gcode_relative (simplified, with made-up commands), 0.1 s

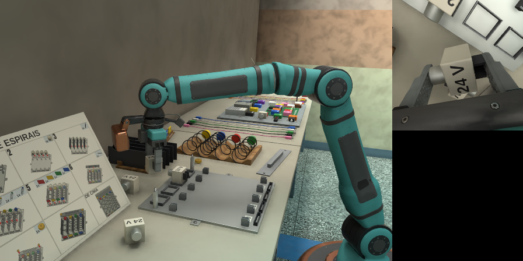R 813 205 940, 0 0 -100, -56 83 0, 68. Base. Camera 543 1214 1348, 13 -95 -27, -99 -14 2

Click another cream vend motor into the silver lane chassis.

G91 G1 X-12.1 Y17.5 Z-2.5 A0.3 B0.2 C7.8 S57.5
